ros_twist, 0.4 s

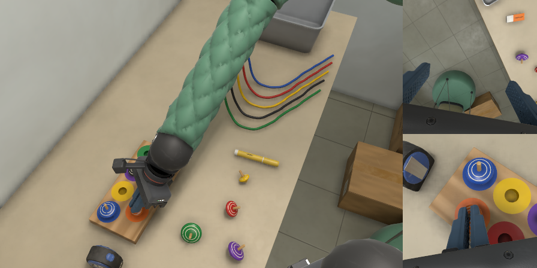R 947 -412 53, 50 0 -86, 0 -100 0, 4. L 779 -19 304, 0 0 -100, 0 -100 0, 110. Camera 941 -3 849, -22 -55 -81, -92 38 -1

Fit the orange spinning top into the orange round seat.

right_twist: {linear: {x: 0.003, y: -0.001, z: -0.002}, angular: {x: 0.00, y: 0.00, z: 0.00}}
right_gripper: {position: 0.034}
left_twist: {linear: {x: 0.002, y: 0.000, z: -0.001}, angular: {x: 0.00, y: 0.00, z: 0.00}}
left_gripper: {position: 0.110}
